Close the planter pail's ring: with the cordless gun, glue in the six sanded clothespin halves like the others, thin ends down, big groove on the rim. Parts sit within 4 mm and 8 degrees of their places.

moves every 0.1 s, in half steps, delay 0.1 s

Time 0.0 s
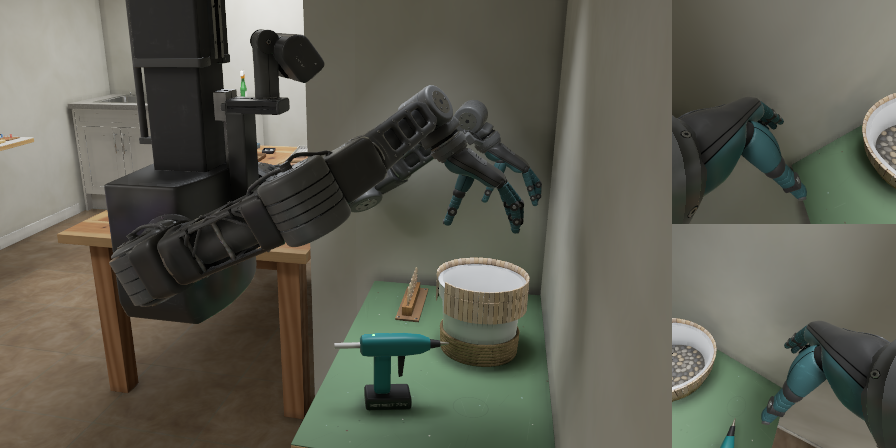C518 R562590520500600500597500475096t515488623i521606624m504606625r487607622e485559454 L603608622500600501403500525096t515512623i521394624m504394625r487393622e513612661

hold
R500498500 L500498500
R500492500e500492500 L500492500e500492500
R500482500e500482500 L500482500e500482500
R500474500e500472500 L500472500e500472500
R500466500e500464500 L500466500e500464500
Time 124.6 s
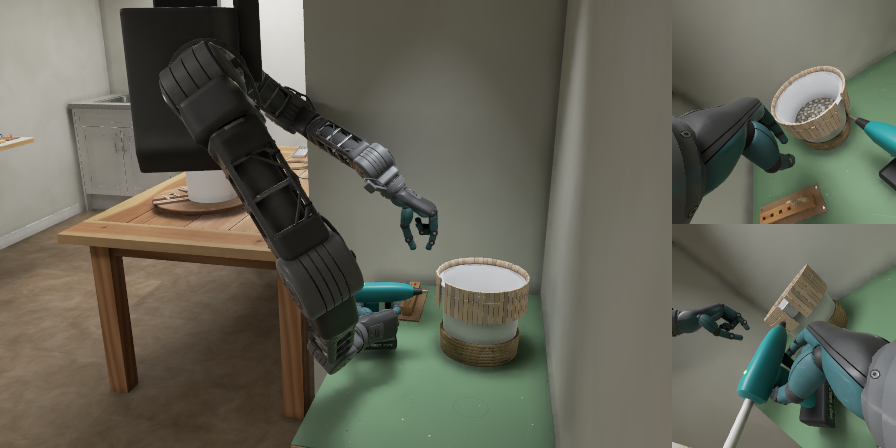C518 R518654566497510599600503502034t514515624i514584625m506545562r490543556e490587457 L547629602506600499402506521010t515471625i515435626m507457574r490460566e465562678

Le468546482
Le465546478
Le464550475
Le463550471
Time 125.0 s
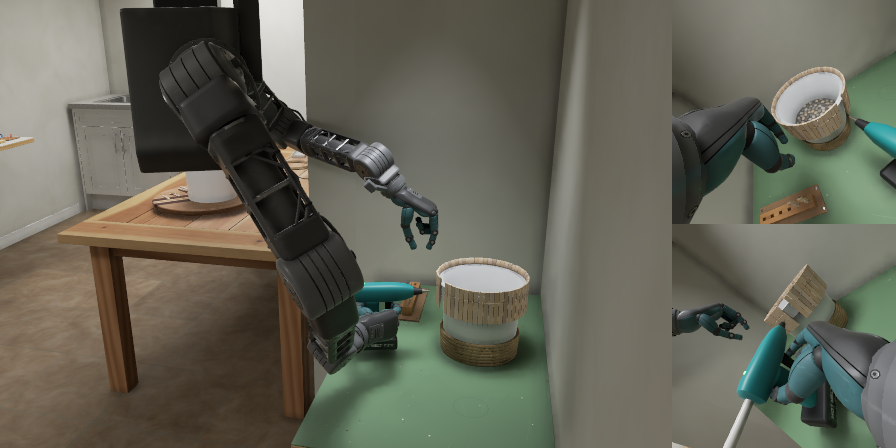C518 R518653566498510599600503502034t514515624i514584625m506545562r490543556e490587457 L547629602506600499402506521010t515471625i515435626m507457574r490460566e458572674

Le462552465
L502498502e461552459
Le462552453
Le463552448
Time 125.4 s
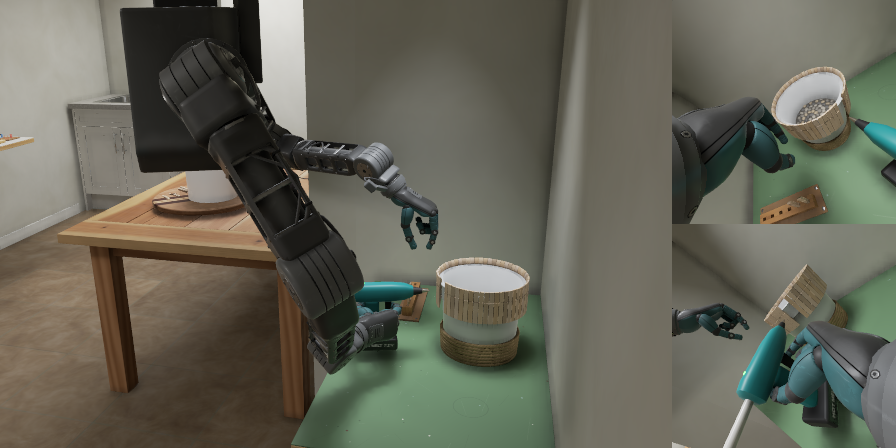C518 R518653566498510599600503502034t514515624i514584625m506545562r490543556e490587457 L547629602506600499403506521010t515471625i515435626m507457574r490460566e450583667

Le465550446
L500500500
Rt504511499 Le489512484
R502498502
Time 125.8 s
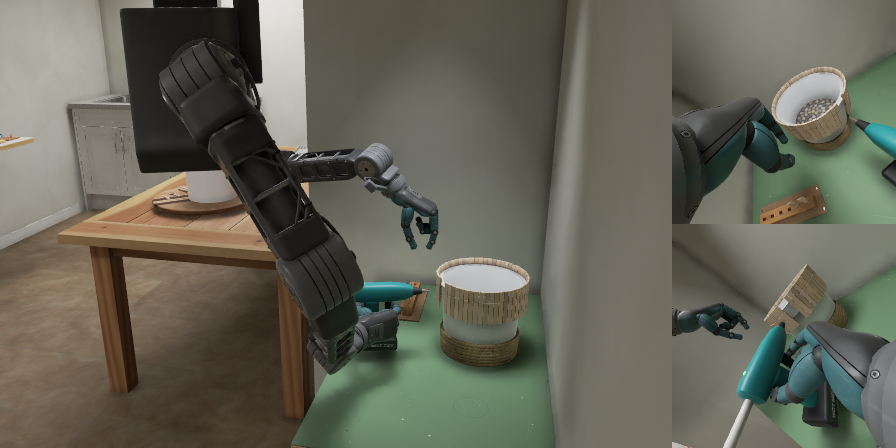C518 R518654565497510599600503502034t514515624i514584625m506545562r490543556e490587457 L547629602506600499403506521010t515471625i515435626m507457574r490460566e444592657

hold
hold
R504498497502498500500 L499512515
R505498493 L498526531500502502500
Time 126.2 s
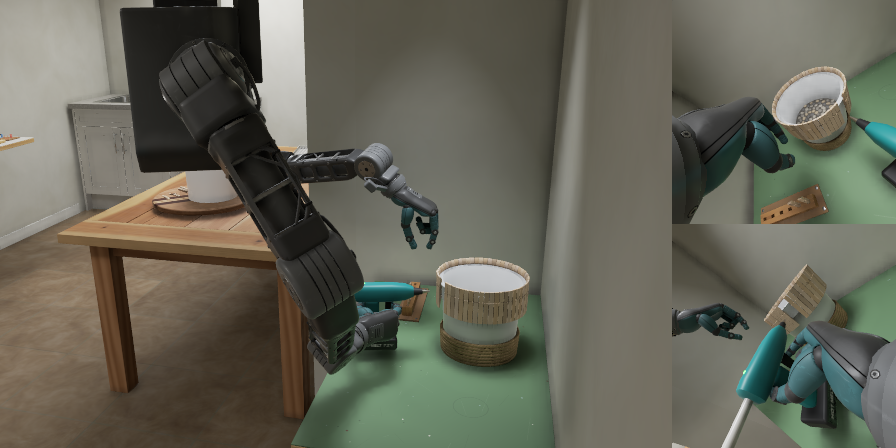C518 R518653566498510600600503502034t515515624i514584625m506545562r490543556e490587457 L547629602506600499403506521010t515471625i515435626m507457574r490460566e444592656

R507498493502498502500 L496542552501504504500
R505496493 L495554566501504504500
R503496495500498500500 L493562575501504504500
R500498498 L494562573501504504500
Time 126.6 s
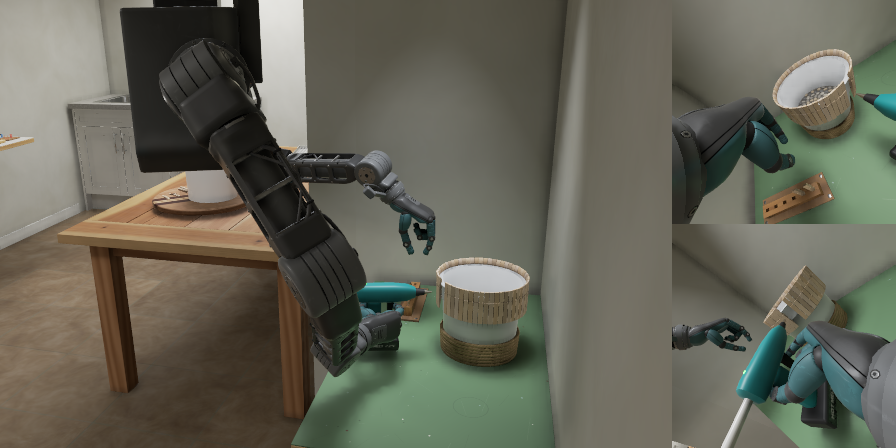C518 R519653564496508600600504504034t515516624i514584625m506545562r490543556e491586456 L546637611504600499403504524010t515471625i515435626m507457574r490460566e441589661

L495556558501504504500
L496552542
L498552521500502502500
L498550509
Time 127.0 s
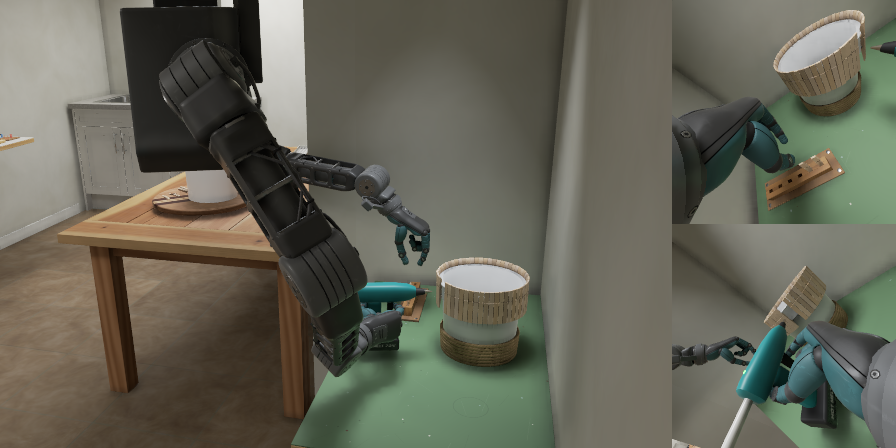C518 R519653564495508600600504504034t515516624i514584625m506545562r490543556e491586456 L545649624501600500403501526010t515471625i515435626m507457574r490460566e439585666

L500540502
L500530500
L502516500
L502504500
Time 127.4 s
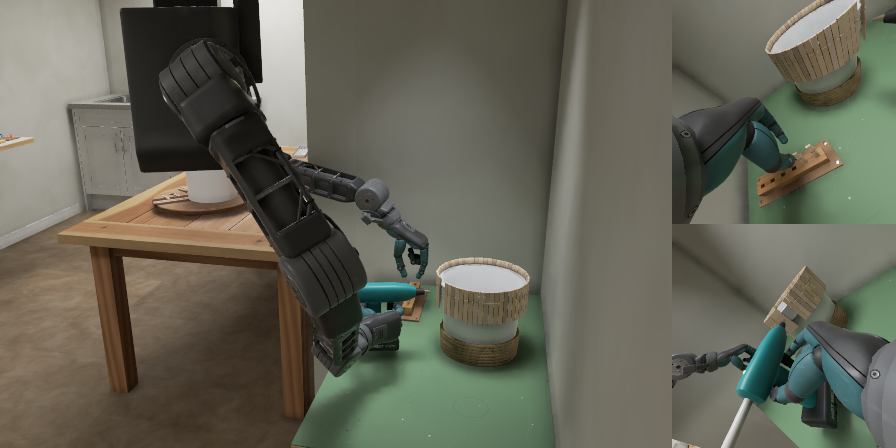C518 R519653564495509600600504504034t515516624i514584625m506545562r490543556e491586456 L544658625500600500404500527010t515471625i515435626m507457574r490460566e439587664

hold
hold
hold
hold
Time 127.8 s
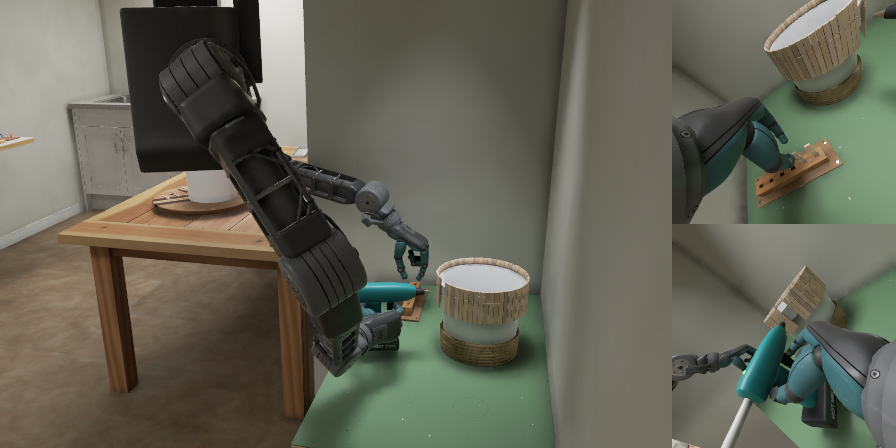C518 R519653564495508600600504504034t515516624i514584625m506545562r490543556e491586456 L544659625501600500404501527010t515471625i515435626m507457574r490460566e439587664

hold
hold
hold
hold
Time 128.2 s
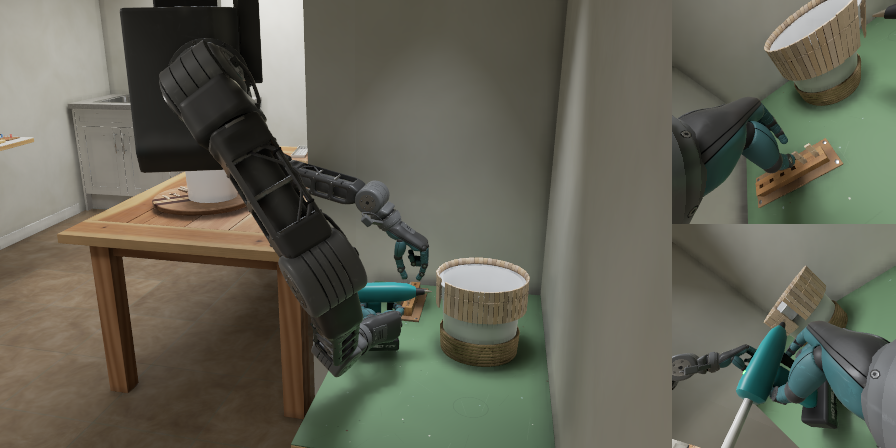C518 R519653564495508600600504504034t515516624i514584625m506545562r490543556e491586456 L544658625501600500404501527010t515471625i515435626m507457574r490460566e439587664

hold
hold
R498500498
hold
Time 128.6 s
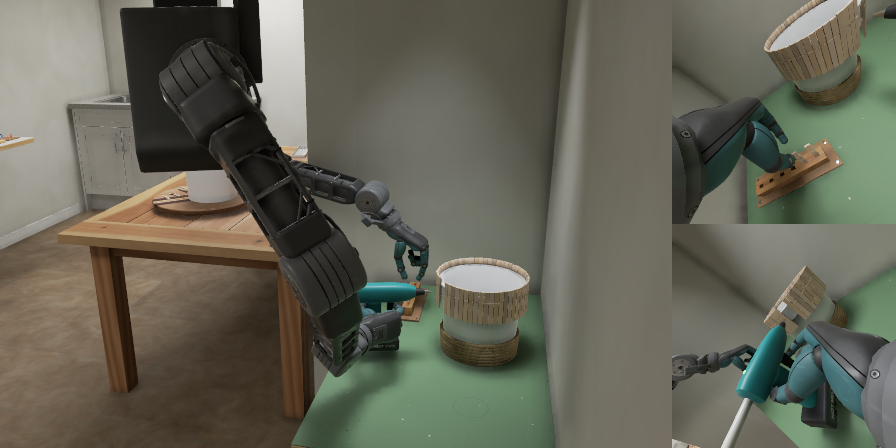C518 R519653564495508600600504504034t515516624i514584625m506545562r490543556e491586456 L544658625501600500404501527010t515471625i515435626m507457574r490460566e439587664

hold
hold
L498514500t500499500i500502500
L498526498t501494499i501506499r500500499
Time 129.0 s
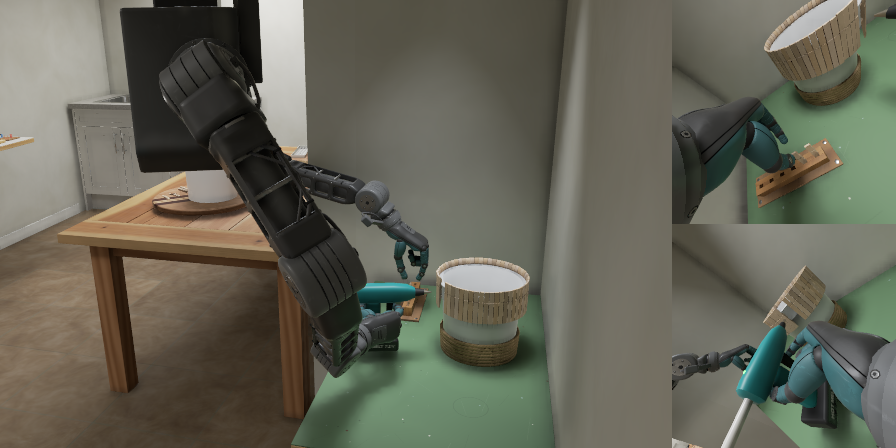C518 R518653564495508600600504504034t515516624i514584625m506545562r490543556e491586456 L544658625501600500404501527010t515471625i515435626m507457574r490460566e439587664

L497532496t500497500i500503500r500501500
L500524498t500494499i500505499r500500499
R502498502 L500514502t500501500i500499500r500500501
Rt502511499 Lt500501500i500499500
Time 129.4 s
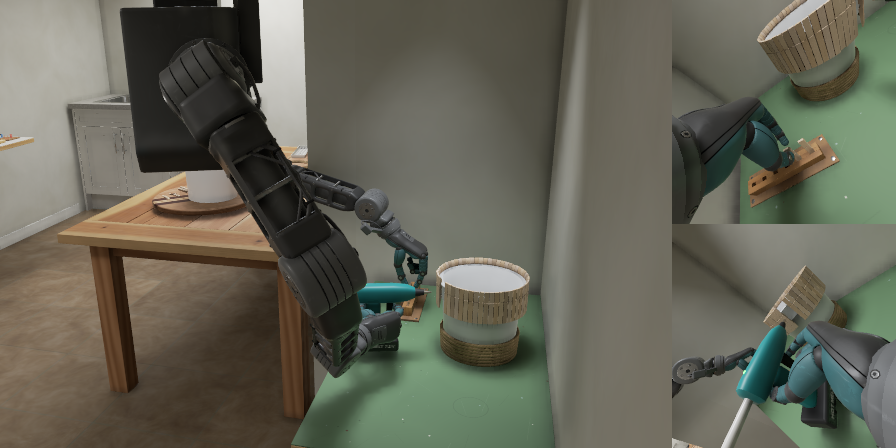C518 R518653564495509600600504504034t515516624i514584625m506545562r490543556e491586456 L544664625501600500404501527004t515467624i516440625m507457574r490460566e440589662

hold
Lt500497500i500503500
Lt500496500
R500498500 Lt500496500i500504500
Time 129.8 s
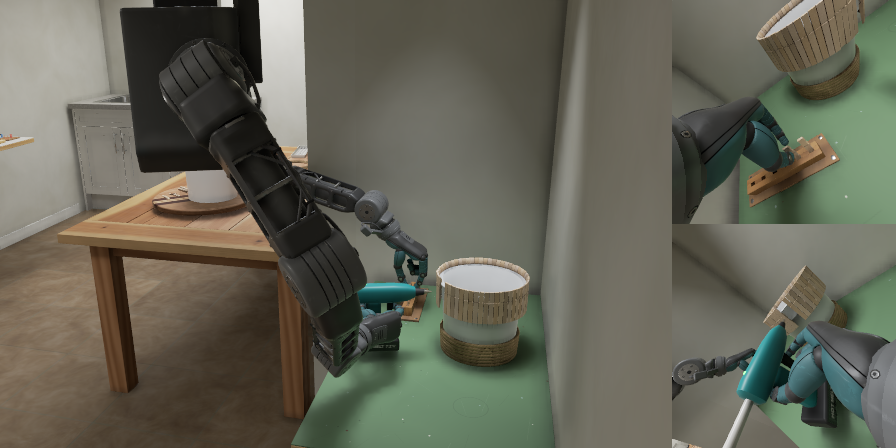C518 R519653564495509600600504504034t514516624i514584625m506545562r490543556e491586456 L544665625501600500404501527004t515467624i516440625m507456574r490460566e440589661

Lt500496500i501504500
Lt500496500i501504500
Lt500496500i501504500
Lt500498499i500502499
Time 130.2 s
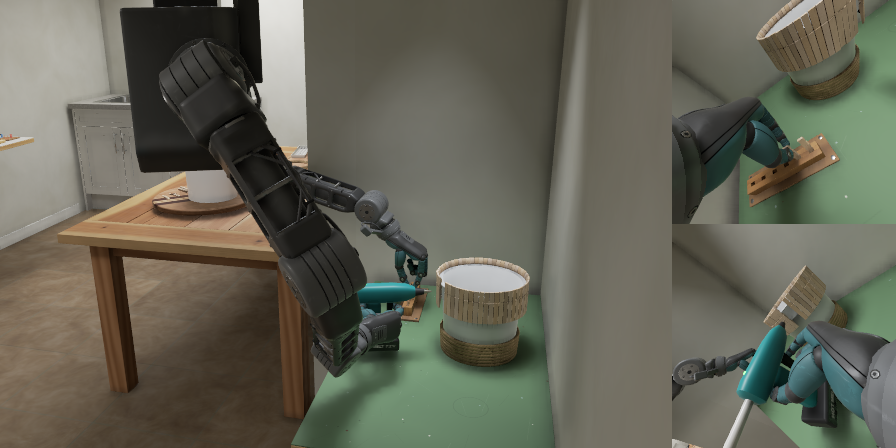C518 R519653564495508600600504504034t514516624i514584625m506545562r490543556e491586456 L544665625501600500404501527000t515463624i516444626m507456574r490460566e440589661

Lt501493497i501507497m500500498r500500498
Lt501488495i502512495m500500497r500500497
Lt501487495i502513495m500500497
L500498500m500500497r500500497
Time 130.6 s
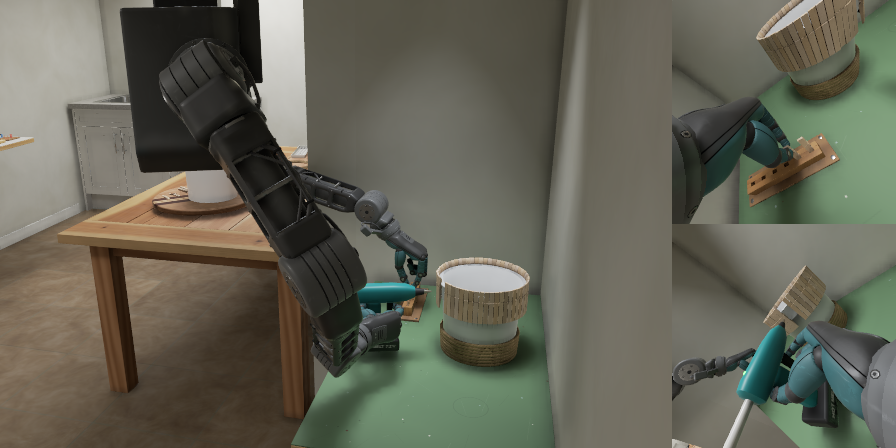C518 R519653564495508600600504504034t514516624i514584625m506545562r490543556e491586456 L544665625501600500404501527000t515462624i517445625m507456572r490460565e440589661

L502488500m500500497r500500497
L502476500m500500497
L500466500m500500497r500500497
L500462500
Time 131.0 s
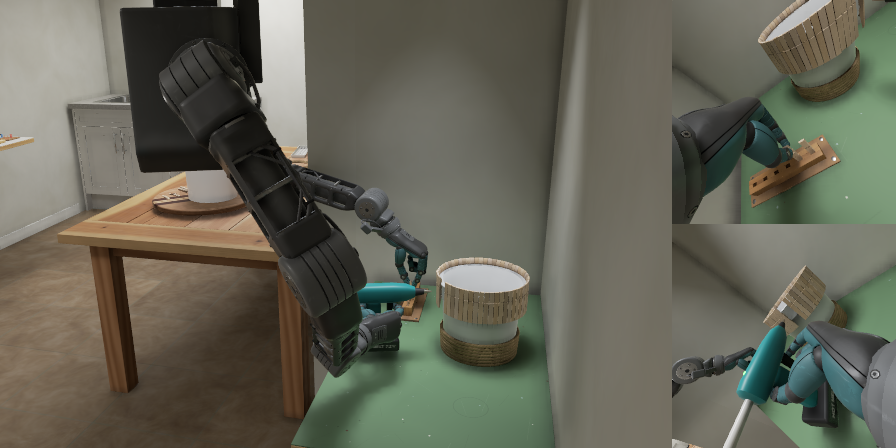C518 R519653564495509600600504504034t514516624i514584625m506545562r490543556e491586456 L544662625501600500404501527000t515461624i516445625m507456568r490460561e439588662

L500448500m500500497r500499497
L500432500
L500414500t502488496m500500497r500499498
L500406498500496502500
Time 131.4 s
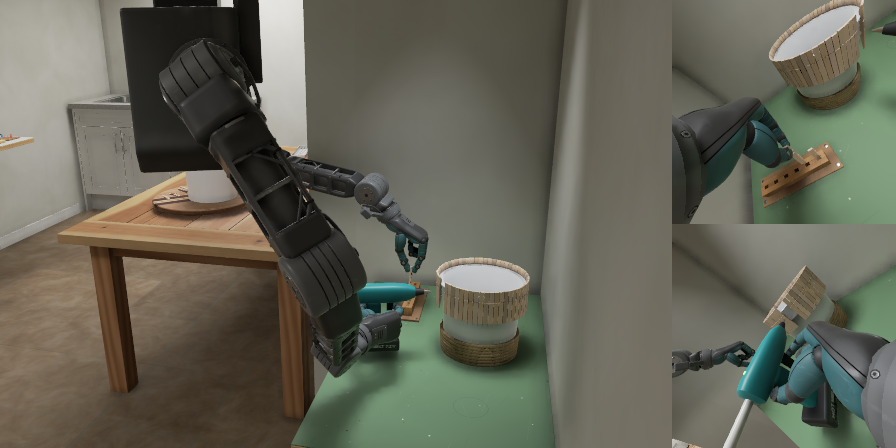C518 R519653564495509600600504504034t514516624i514584625m506545562r490543556e491586456 L544653625501600500404501527000t515461623i516445625m507456566r490459558e438585666

L499412494500490502500
L500430490500482500500m500499499r500499499
L498450482500472500500
L500464478500466500500
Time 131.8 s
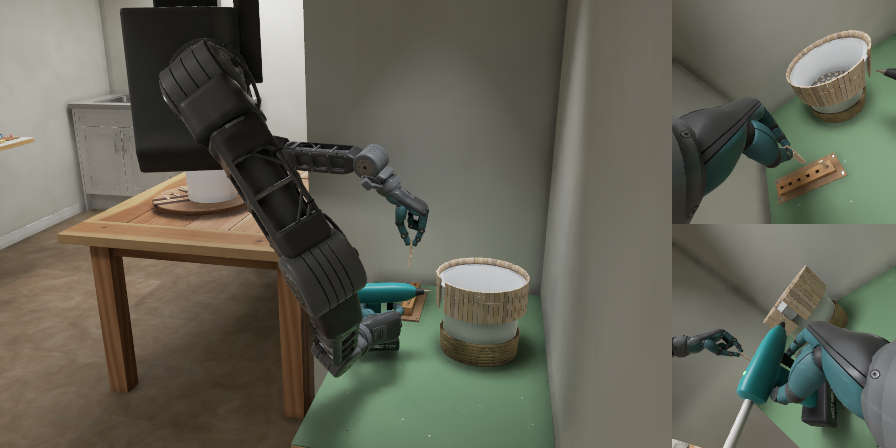C518 R519653564495508600600504504034t514516624i514584625m506545562r490543556e491586456 L544634624501600500402501519000t515461624i516446625m507456563r490458557e438582669

L499472476500462500500
L500474478500460500500
L499474476500460502500
L501474475500462502500
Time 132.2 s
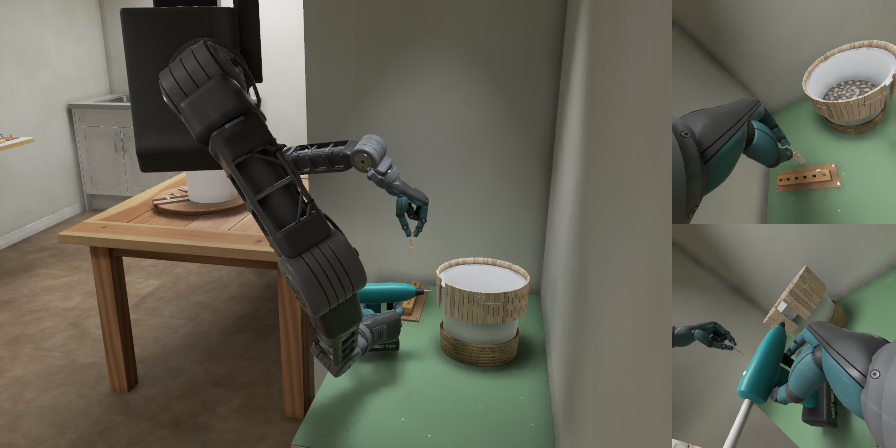C518 R519653564495508600600504504034t514516624i514584625m506545562r490543556e491586456 L543627619501600500400501493000t515461624i516446625m507455563r490457556e439589661

L501474475500462500500
L499474476500462500500
L499474476500462500500
L499474476500462502500e533520453
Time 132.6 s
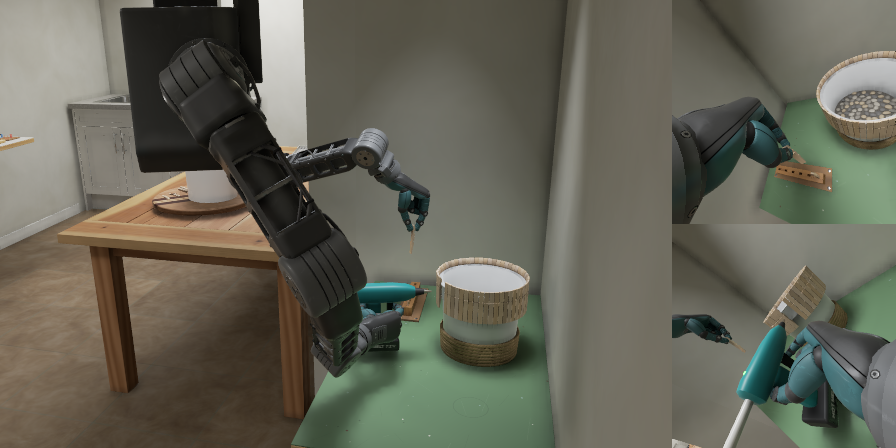C518 R519653564495508600600504504034t514516624i514584625m506545562r490543556e491586456 L543621614501600500406500465000t515461624i516446625m507455563r490457556e443596650

L502476469500464502500
L507478462502468502500
L513484444502476500500
L522488426500486500500
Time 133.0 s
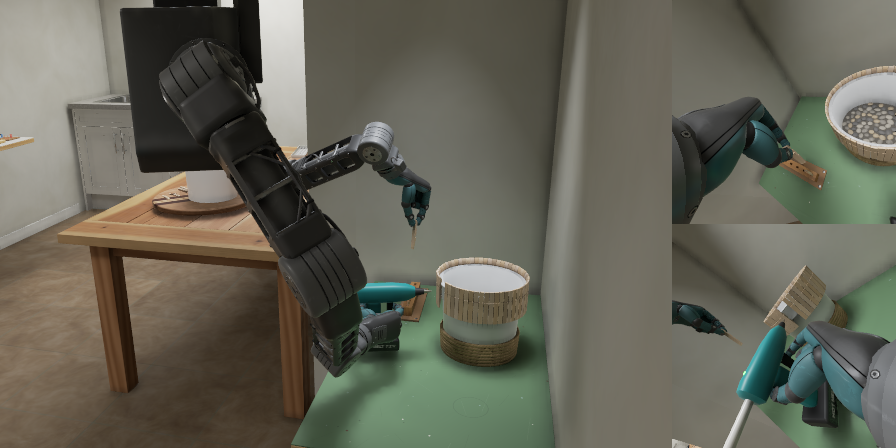C518 R519653564495508600600504504034t514516624i514584625m506545562r490543556e491586456 L543616607500600500419500442000t515461624i516446625m507455563r490457556e450600639

L529492409500492500500
L533494400
L533496400e556492432
L531498410
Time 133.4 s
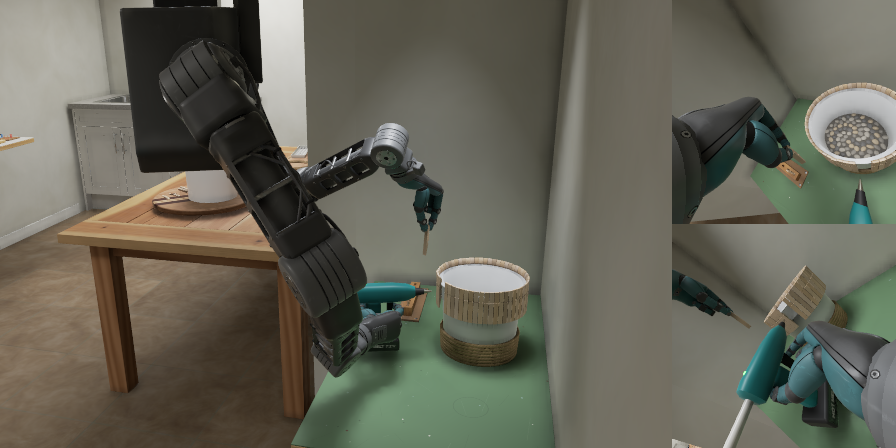C518 R519653564495508600600504504034t514516624i514584625m506545562r490543556e491586456 L549614589501600500423501436000t515461624i516446625m507455563r490457556e461601624

L526498425
L520498439
L514498456
L509500472
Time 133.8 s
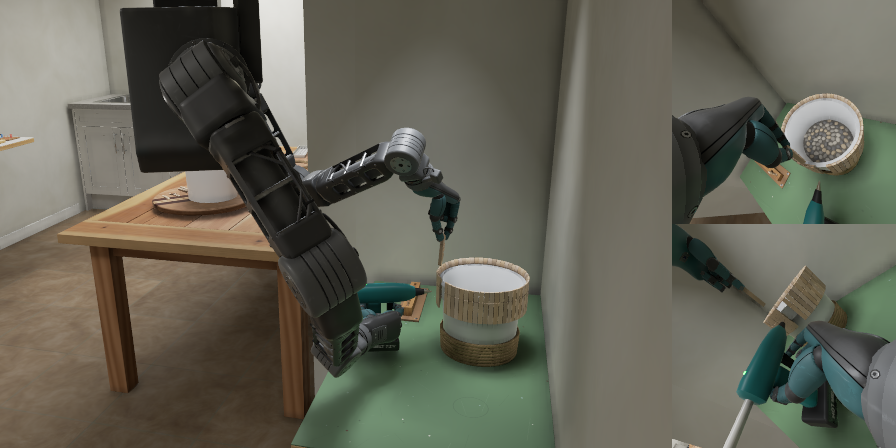C518 R519653564495508600600504504034t514516624i514584625m506545562r490543556e491586456 L554614573500600501423501436000t515461624i516446625m507455563r490457556e470599612

L505500485
hold
hold
Rt504511499
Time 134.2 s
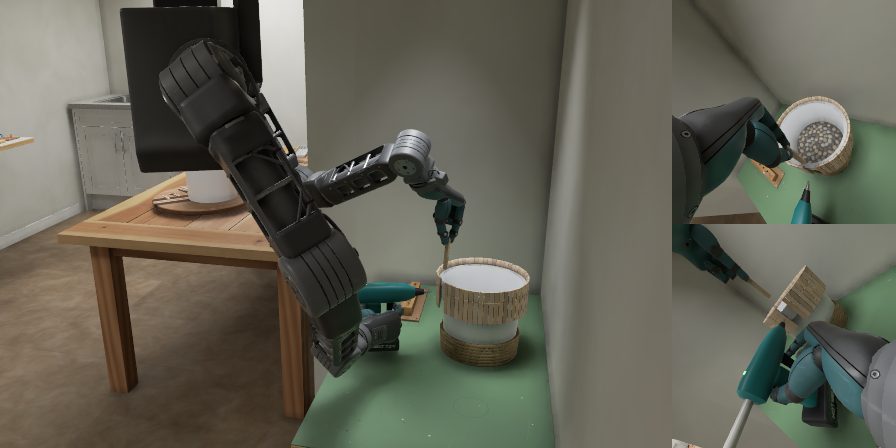C518 R519653564495508600600504504034t514516624i514584625m506545562r490543556e491586456 L556614569501600500423501436000t515461624i516446625m507455563r490457556e471598609

hold
hold
hold
hold
